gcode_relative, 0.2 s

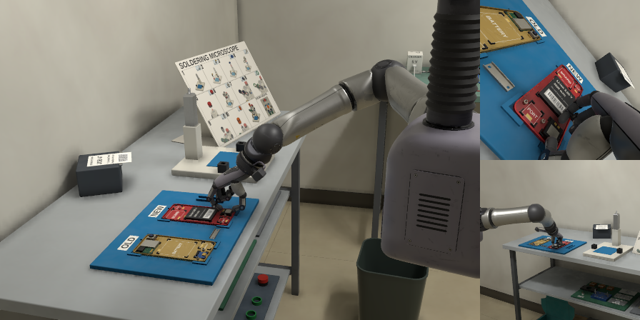R 534 -168 17, -2 5 -100, 97 25 -1, 14, tips 15 21 91, 15 56 92, 6 37 54, -9 35 49. Camera -53 769 586, 47 -80 -37, -87 -49 -4

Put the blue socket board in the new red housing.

G91 G1 X-2.4 Y10.5 Z7.7 A-0.2 B-0.1 C0.0 S12.8
M100 (thumb) 0.0 1.3 0.0
M100 (index) 0.0 1.1 0.0
M100 (middle) 0.0 -0.5 4.1
M100 (ring) 0.0 -0.5 3.3
